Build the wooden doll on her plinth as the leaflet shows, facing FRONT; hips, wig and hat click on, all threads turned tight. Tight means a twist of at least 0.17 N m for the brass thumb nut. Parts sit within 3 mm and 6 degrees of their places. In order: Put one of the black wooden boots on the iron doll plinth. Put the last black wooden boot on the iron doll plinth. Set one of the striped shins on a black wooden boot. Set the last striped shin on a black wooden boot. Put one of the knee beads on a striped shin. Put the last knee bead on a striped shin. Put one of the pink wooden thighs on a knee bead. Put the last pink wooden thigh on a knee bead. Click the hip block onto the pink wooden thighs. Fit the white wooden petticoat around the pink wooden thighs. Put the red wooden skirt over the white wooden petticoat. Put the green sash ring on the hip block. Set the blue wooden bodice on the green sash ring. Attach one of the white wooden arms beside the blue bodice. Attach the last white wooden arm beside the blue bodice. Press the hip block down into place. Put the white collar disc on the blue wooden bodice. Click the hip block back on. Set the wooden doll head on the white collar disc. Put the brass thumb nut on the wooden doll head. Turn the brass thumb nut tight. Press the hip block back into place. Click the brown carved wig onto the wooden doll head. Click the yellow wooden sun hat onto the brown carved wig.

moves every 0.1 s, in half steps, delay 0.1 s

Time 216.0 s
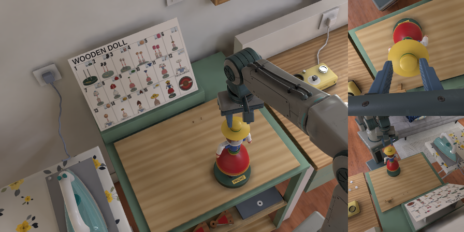C555 R527712382500600500401500483042e569636307

R531480446
R516492468
R508498488
hold
hold
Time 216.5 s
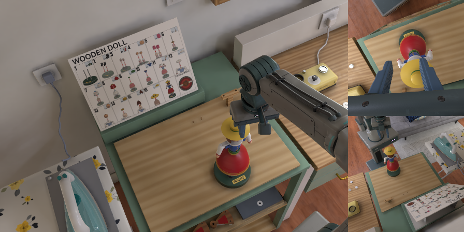C555 R533707371500600500401500483042e576636296

R500500500
hold
hold
hold
hold
